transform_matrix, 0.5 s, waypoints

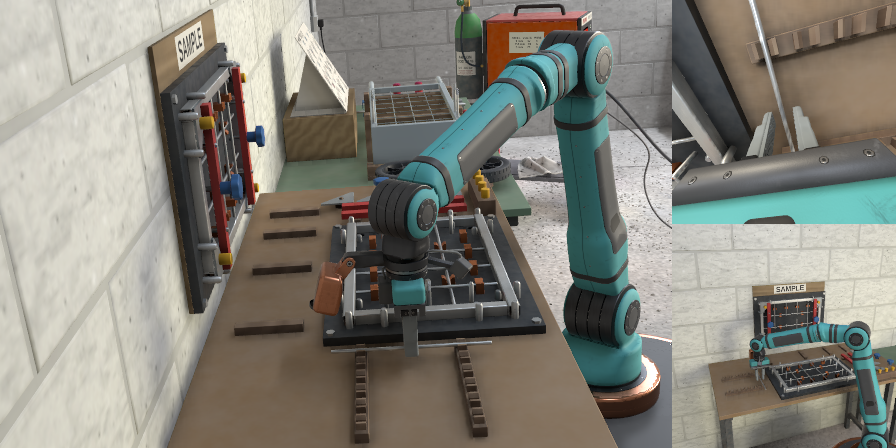R 455 564 29, 0 0 -100, -9 100 0, 26. Camera 380 1728 663, 14 -93 -34, -99 -12 -8
matrix: -0.996 -0.093 -0.001 0.455 -0.093 0.996 0.000 0.564 0.001 0.001 -1.000 0.029; gripper: 0.026

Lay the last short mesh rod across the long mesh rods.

matrix: -0.996 -0.093 -0.001 0.455 -0.093 0.996 0.000 0.564 0.001 0.000 -1.000 0.033; gripper: 0.000
